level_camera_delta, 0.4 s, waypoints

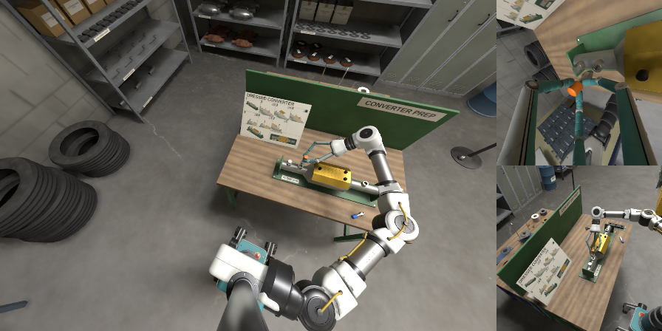R 311 788 444, -69 72 5, 30 35 -89, 19, tips 0 -18 199, 12 7 198, -14 8 199. Base. Camera 991, -1 89 46, 100 1 0

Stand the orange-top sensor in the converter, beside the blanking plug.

R500512499500500499484t499511497i499499500m511486494 B500499500
